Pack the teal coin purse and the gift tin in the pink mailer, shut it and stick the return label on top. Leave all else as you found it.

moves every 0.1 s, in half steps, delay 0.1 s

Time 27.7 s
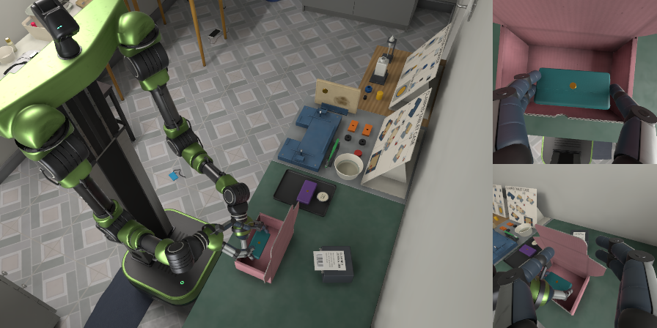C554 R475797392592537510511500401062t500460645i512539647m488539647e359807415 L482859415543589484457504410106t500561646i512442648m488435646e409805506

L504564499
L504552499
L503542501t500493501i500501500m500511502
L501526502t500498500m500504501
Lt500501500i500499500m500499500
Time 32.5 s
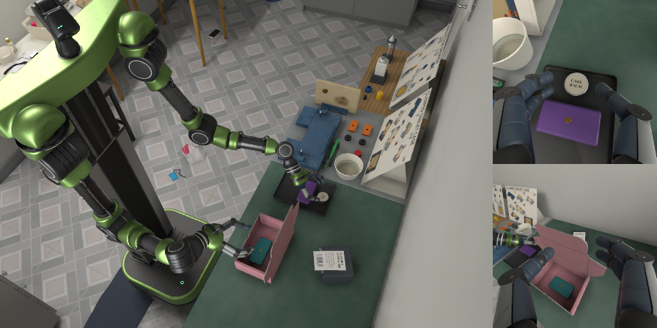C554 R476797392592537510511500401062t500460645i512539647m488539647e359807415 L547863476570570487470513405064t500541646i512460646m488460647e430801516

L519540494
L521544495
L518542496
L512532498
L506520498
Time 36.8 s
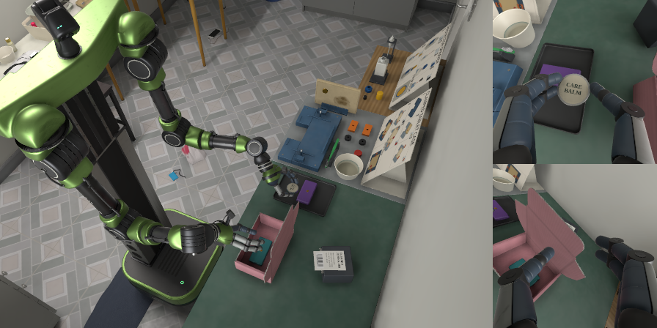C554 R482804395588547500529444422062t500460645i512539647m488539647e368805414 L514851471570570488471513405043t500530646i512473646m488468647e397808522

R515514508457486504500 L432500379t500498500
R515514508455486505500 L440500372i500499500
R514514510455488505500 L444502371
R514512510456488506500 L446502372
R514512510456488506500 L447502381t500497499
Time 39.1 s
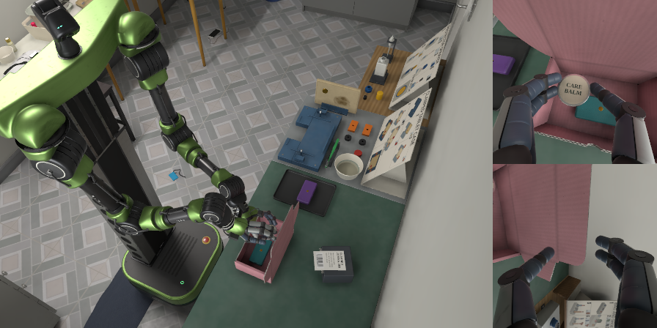C554 R491811399587547483546412491062t500460645i512539647m488539647e373804419 L494852427570570487470513406042t500530645i512473646m488469646e402807515

Lt500493499
Lt500496500m500507499
Lt500498500i500499500m500506499
L504508499t500499500i500497500m500505499
L515528493
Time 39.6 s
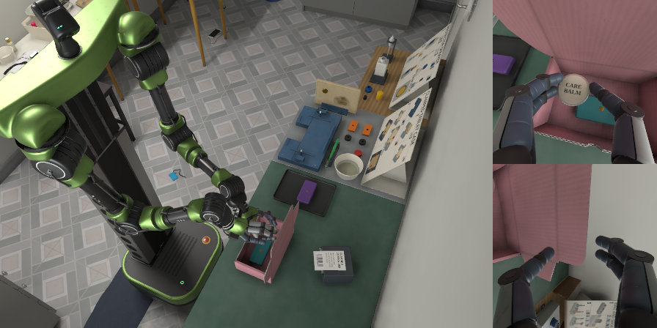C554 R491811399587547483546412491062t500460645i512539647m488539647e373804419 L494853427570570487470513406042t500530646i512474646m488468647e402807515

L526550489m500504499
L535568484t500499500
L535574484
L527568487t500497499m500505499
R502502499 L518558492
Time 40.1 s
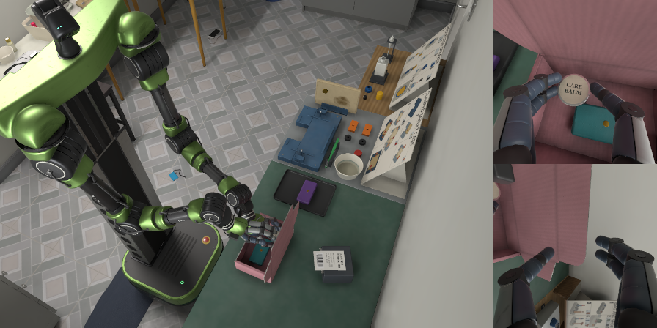C554 R491812398586547483546412491062t500460645i512539647m488539647e373804419 L501866424570570487470513406043t500531646i512472646m488469646e408806509

R508508499 L511548496t500496499
R516514499 L508534497t500498500m500503500
R522520497 L504522499t500501500m500501500
R522520497499502498500 L502512499t500502500i500498500m500499500
R520518497 L498510501t500503500i500497500m500497500
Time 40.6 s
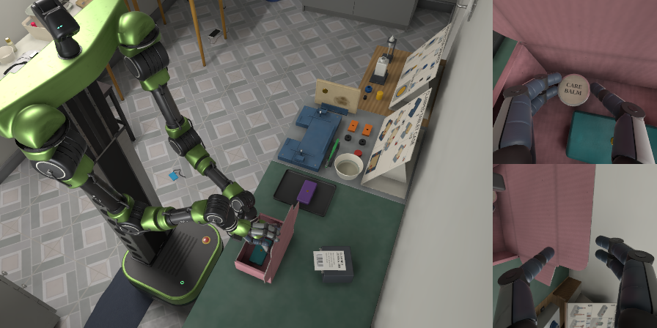C554 R495815398587547483546412491062t500460645i512539647m488539647e375804419 L503873423570570487470513406045t500532646i512472646m488468647e411805506

R515512499 L496508501t500504500i500495500m500496500
L496506501t500506500i500493500m500494500
Lt500507500m500497500
R500500500 Lt500508500
L498504501
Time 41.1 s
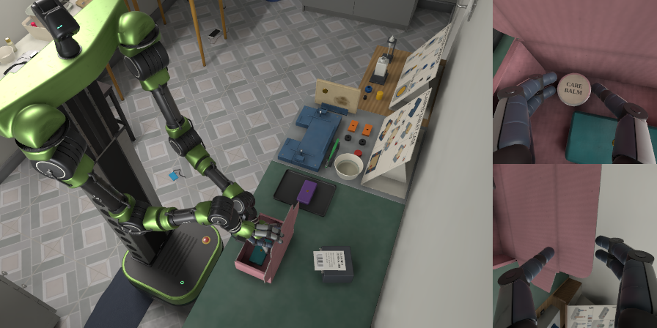C554 R497816398587546482545411491062t500460645i512539647m488539647e376803419 L503874423570570487470512405054t500535645i512464646m488463647e411805506

Lt500507500
hold
Lt500506501
R502506499 Lt500506501
R512518498
R514524497500500494500
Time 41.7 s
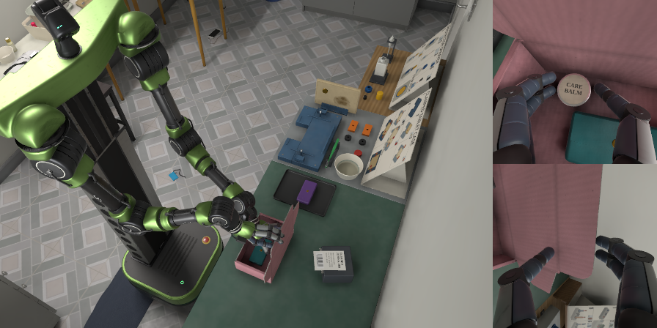C554 R497818398587546482546411491062t500460645i512539647m488539647e376803419 L503874423570570487470512405058t500538645i512464646m488463647e412805506

R504522499496500480500
R492516501494500468500
R482512504490500459500
R480510504491500454500
R480514504490500453500
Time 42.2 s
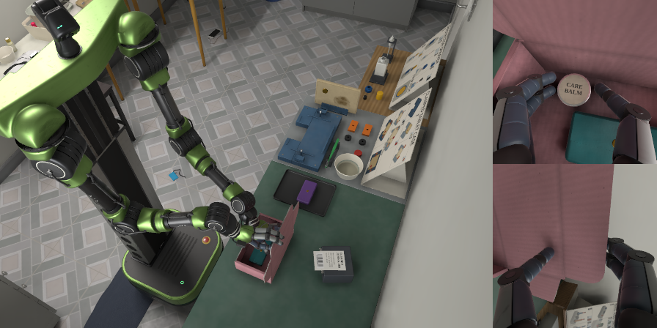C554 R497821398594527480526404495063t500460645i512540647m488539647e365806421 L503874423570570486470512405058t500539645i512464646m488463647e412805506

R482516502490500451500
R482522502490500451500
R479528505490500457500t500499501i500496499 Lt500503501
R473538509494500468500i500494499
R472548511t500497501i500493499
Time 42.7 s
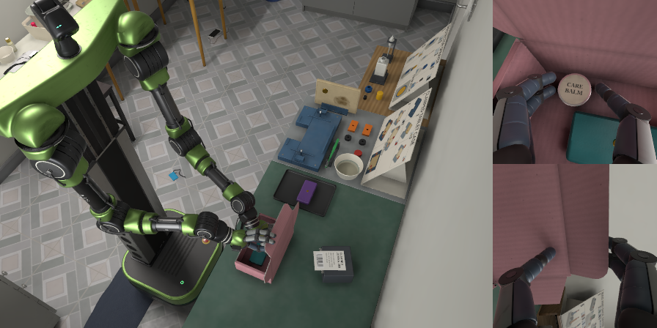C554 R493824399598495480495400501064t500462645i512545647m488542647e353808423 L503874423570570486470512405059t500540646i512464646m488463647e412805506

R473562509501500497500i500490500m500497500 Lt500502500
R479564507503498508500t500504499i500496500m500495500
R488556502503498514500t500511498i500493500m500490499 Lt500502500
R496542499503500516500t500517497i500489500m500486499 Lt500502500
R499530498503500516500t500496500i500494500m500496500 Lt500502500
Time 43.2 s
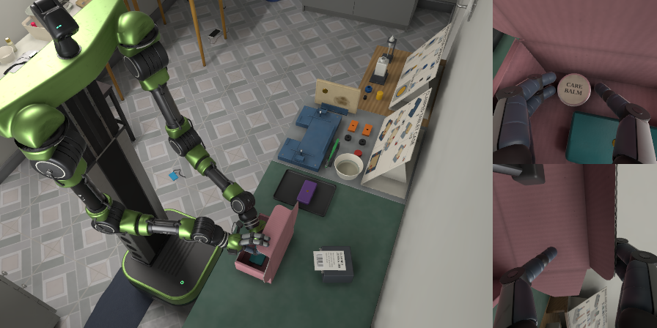C554 R490834400598497480498400501057t500470644i512544646m488543646e350808423 L503874423570570486470512405058t500539646i512464646m488463647e412805505

R500520500503500514500i500493500m500495500
R498510501i500493500
R496490501503500508500t500495501i500491500m500492500 L491496505t500501500
R496466501503500509500i500490500m500491501 L479478511
R504438499503500514500i500490499m500491500 L462452519
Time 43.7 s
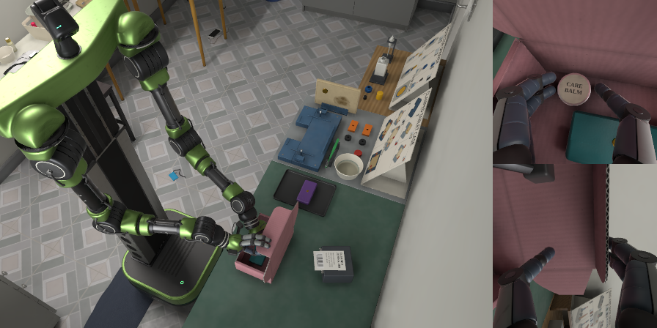C554 R490833400598504480504400499065t500460646i512542647m488542647e350808423 L501873423570570487470512406059t500539646i512464646m488463647e410805507

R511412494504500518500i500491499m500492500 L448424526t500499500
R505414484508500518500t500505500i500501500m500501500 L444410536500504500500
R487438467518502517500i500505501m500505500 L455404547500514500500
R469470451529504516500t500505500i500506501 L479416556500526500500m500501500
R463486445537506517500t500502499i500495499m500495499 L505434559499536498500t500495499i500503500m500504499
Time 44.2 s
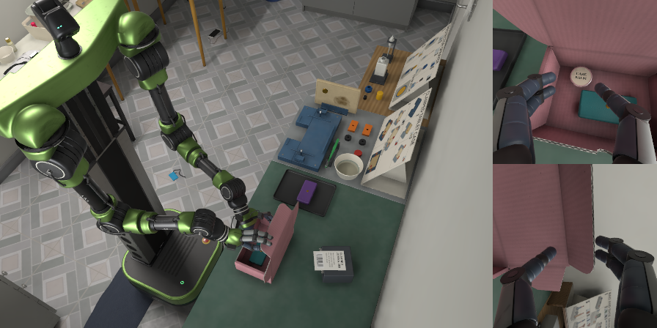C554 R489820395596518480517402490059t500464646i512540647m488539647e355808422 L492856431569570482463512408058t500539646i512464646m488463647e399808518

R465492446542506518500t500509498i500487498m500487498 L528452558499544496500t500497500m500503500
R474496454544506517500t500501500i500495500m500495500 L542464556499546496500t500497500
R480502460544506519500t500505500i500497500m500497500 L548470554499548496500t500492499i500507500m500506500
R487504467544508519500t500497501i500502501m500502501 L549472553497548499500t500498500i500501500m500502500
R488504470544508519500 L548472554497548499500
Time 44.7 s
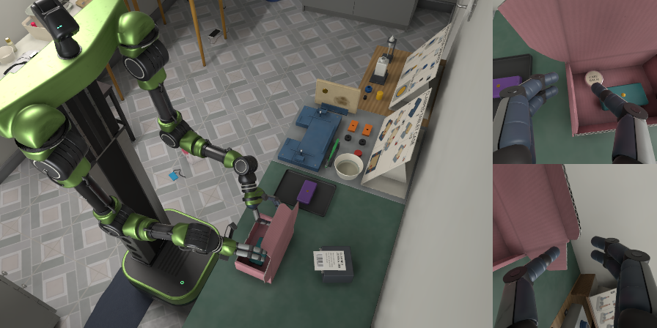C554 R483820385592536485528413459046t500469645i512532646m488532646e360807418 L500848442560569460435513425045t500531645i512469646m488469646e402808519

R490504472544508519500 L548472554497548499500m500498500
R491504473544506519500 L549472551499548498500t500502500
R493504473546506518500 L551470546499548496500
R493506473546506518500 L556468534499546498500
R493508473546508518500 L561462518499546498500
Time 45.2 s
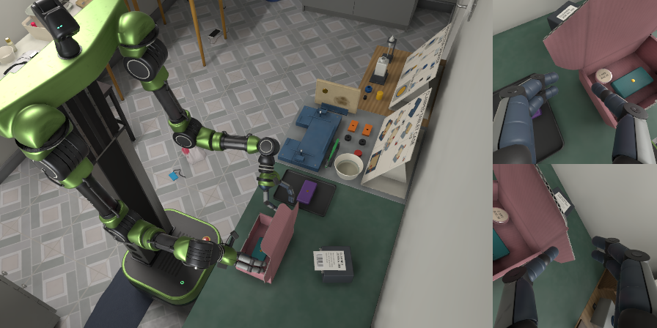C554 R482822379585552495535436432050t500466646i512533647m488533647e368805412 L510842452544567440414513451050t500534645i512467646m488467646e418805517

R493512473544508519500 L560458497499542498500
R495516474544506519500 L552460478499534498500
R501524477544506519500 L535468473500522500500
R506536479544506519500 L519480481
R509546484542506518500
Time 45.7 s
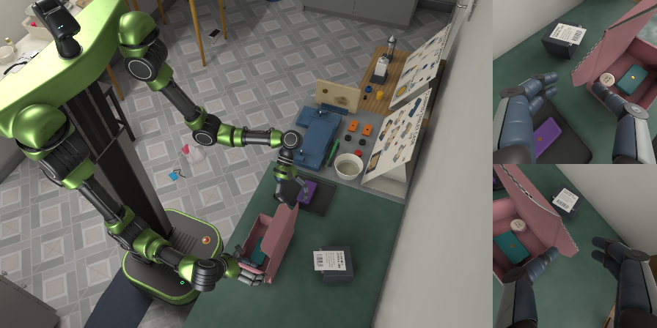C554 R482827374577563510538466414050t500466646i512533647m488533647e376801403 L520835449530566431405514472050t500534645i512467646m488467646e436798513

R513552489537506515500
R513544494528506509500
R508526497516504505500
hold
hold
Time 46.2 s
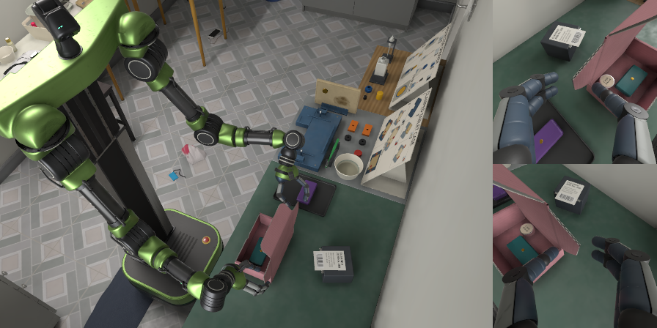C554 R484835373573566519537486408050t500466646i512533647m488533647e381798398 L520835448530567432405514472050t500534645i512467646m488467646e436798513

hold
R505500509i500499500 L497498491
R514500516 L495500479499500498500t500496500i500502500m500503500
R523500526 L492500463t500500501i500500501m500500501
R530498532499498498500 L489500455499500496500t500497500i500503500m500503500
R534498537 L489498449t500501500i500499500m500499500
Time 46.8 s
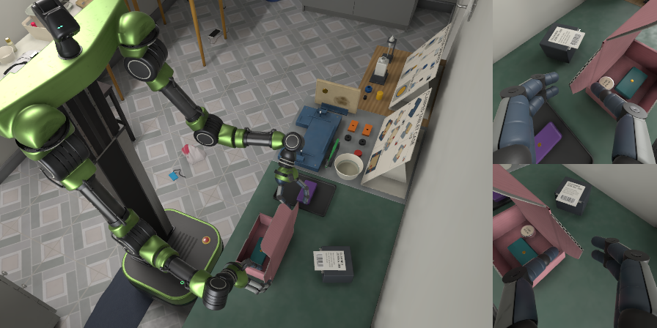C554 R487835376573566519537486408049t500466646i512533647m488533647e382797399 L520835444530566431405514472048t500533646i512468647m488468647e436797511

R533498542497500497500 L488498447
R533498542 L487496449i500499500m500499500
R530498538499500498500 L486498452499500498500
R525498532 L488498460
R520498527499502498500t500499500i500501500m500501500 L491498467497496499500t500501500i500499500m500499500
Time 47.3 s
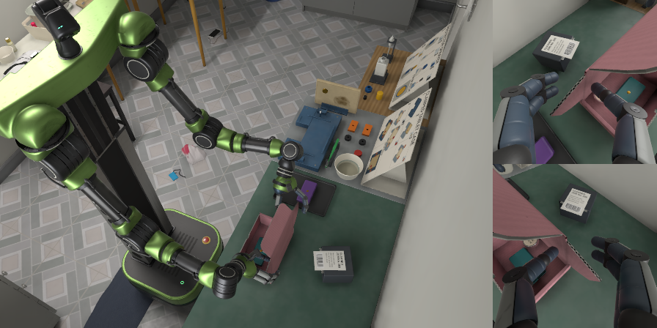C554 R494835384573565519537485409049t500466646i512533647m488533647e385797401 L518835434531566431405516472049t500533645i512468646m488468647e436797507

R508498516501514497500 L492498482498484501500
R497498509501528497500t500498500i500502500m500502500 L491500497496472501500t500502500i500498500m500498500
R489498504504538499500 L489500506496462501500
R484498503504544499500i500502500 L489498510496456501500t500502500i500498500m500498500
R485498505505546496500t500499500m500501500 L489498510496454501500
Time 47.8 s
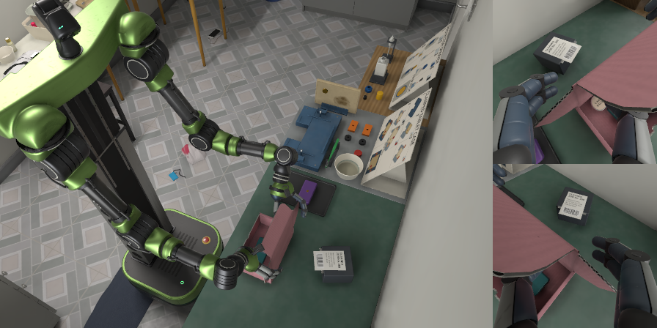C554 R495835386576565508523485404052t500465646i512534647m488534647e379801406 L517835431542565436411514457052t500535645i512466646m488466647e428801509

R485500505505546496500 L488498508494456502500
R487500506503544497500 L487500506494456500500
R487500506503544497500t500501500i500499500m500499500 L485500505494456500500t500499500i500501500m500501500
R487502511503544497500m500499500 L484500503496454499500t500495500i500503500m500504500
R487502513504546494500t500506499i500496499m500496499 L482502504494454500500t500491498i500506499m500507499
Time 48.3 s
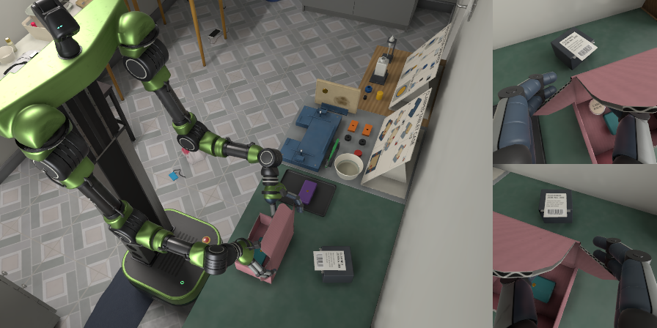C554 R493835387576564485490488401055t500463646i512535647m488535647e369805414 L515835433559564451429512430054t500537645i512466646m488465647e416805512

R488502515503546495500t500512498i500491499m500491499 L483502499494454500500t500484497i500511498m500512498
R490502514503546495500t500520495i500486497m500485497 L482502498494454500500t500479495i500514497m500515497
R492500515503546495500t500525492i500482495m500481495 L482500496495454497500
R494500519502544493500t500516495i500488497m500487497 L481500494495456497500t500488497i500510499m500513498
R496500520502540493500t500511498i500490499m500485497 L480500492495460497500t500496500i500505500m500510498
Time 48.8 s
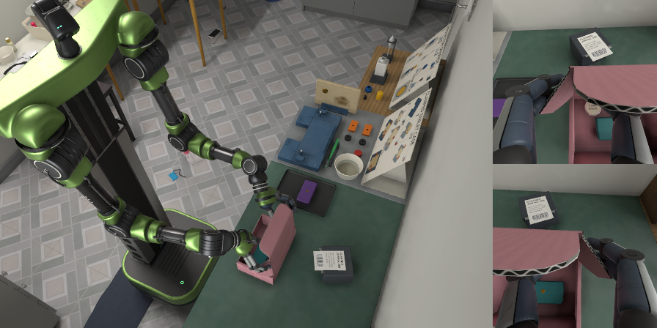C554 R491836389569562462459491409020t500485640i512519643m488525645e362807419 L512836433572562471456509411021t500516641i512480644m488475645e407807514

R499498522503534495500t500501502i500495501m500489499 L482500489493466498500t500501502i500502501m500508499
R501498521503530495500t500497504i500497501m500491500 L483500487493470498500t500505503i500500501m500505500
R503500520503526495500t500494503i500498500m500495499 L485500486493474498500t500506503m500504500
R503502520503524495500t500493503i500499500m500496499 L487500487496478499500t500507503i500501500m500503500
R502502518501520496500t500495505i500502501m500501501 L490500489496482499500t500503503i500499500m500499500
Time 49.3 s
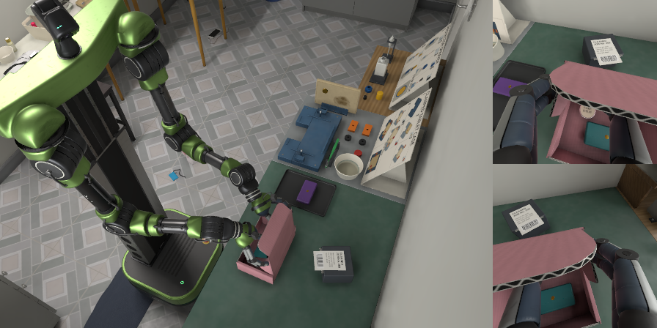C554 R490836391560560448438494422016t500488641i512520646m488522646e361807421 L509836431578560486478506403021t500515642i512478646m488476647e405807514

R500500513503510497500t500497504 L491500492t500501503
R496498508504500499500 L493498498497498503500t500499502m500501500
R493498504506490500500t500503501m500498499 L492500503497508505500t500497501i500501500m500502500
R491498503505484503500t500504501 L492498507497516505500t500496500m500502499
R490500501505480503500t500505500 L492500507497520505500t500495500i500501500
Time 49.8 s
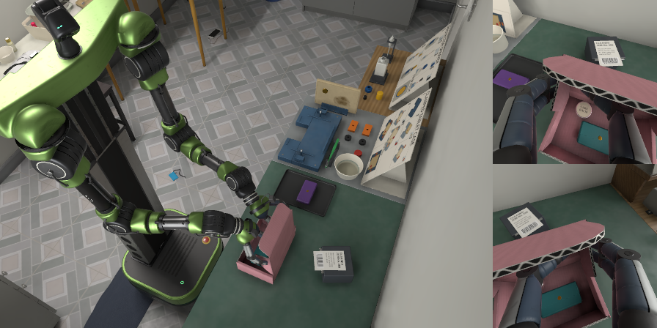C554 R490836393559561447435497424022t500486645i512524647m488526648e360807422 L508836431578561488482503402025t500515646i512474647m488472648e404807514

R490500501504478501500t500505500m500498499 L492500509497522505500t500495500
R487500500504476501500t500506500 L493500511497524503500t500495500m500502499
R487500498504476499500t500501500 L494500513499524503500t500495500m500501499
R487500498502476499500t500509495i500489497m500490497 L494500513498524501500t500499499i500502499m500502499
R486500496501478497500t500517489i500481493m500481494 L494500513498522501500t500491495i500510497m500510498
